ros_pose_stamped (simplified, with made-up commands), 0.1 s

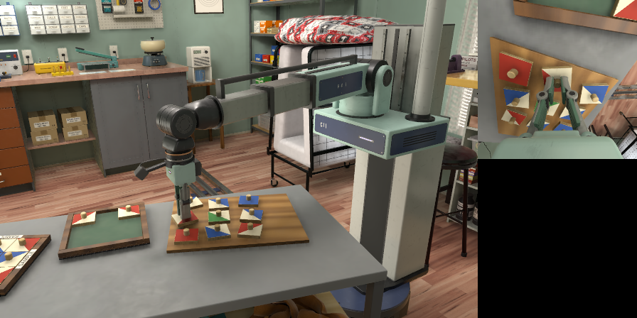R 771 149 39, 0 0 -100, -2 -100 0, 12. Base. Camera 1031 948 475, -44 -83 -34, -88 47 -3
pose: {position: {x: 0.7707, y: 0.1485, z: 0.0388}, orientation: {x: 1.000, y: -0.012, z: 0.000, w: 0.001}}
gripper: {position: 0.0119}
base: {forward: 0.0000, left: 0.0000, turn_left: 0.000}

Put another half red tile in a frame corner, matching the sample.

pose: {position: {x: 0.7747, y: 0.1488, z: 0.0577}, orientation: {x: 1.000, y: -0.014, z: 0.000, w: 0.001}}
gripper: {position: 0.0001}
base: {forward: 0.0000, left: 0.0002, turn_left: 0.000}
